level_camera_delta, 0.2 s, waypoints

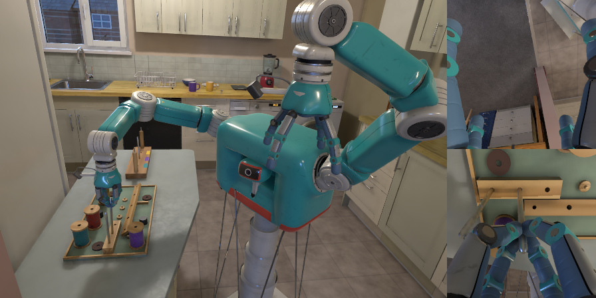R -342 549 787, 0 100 -1, 61 0 79, 2, tips 0 -7 123, 8 0 123, 0 8 123, -7 0 123. L 144 199 463, 0 100 0, -64 0 77, 126, tips 0 73 123, 73 0 123, 0 -73 123, -73 0 123. Base. Camera 703, 2 39 92, 100 -5 0

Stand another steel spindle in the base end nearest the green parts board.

R500483499500500500498t500512492i482500489m500482488r516500489 L500500500
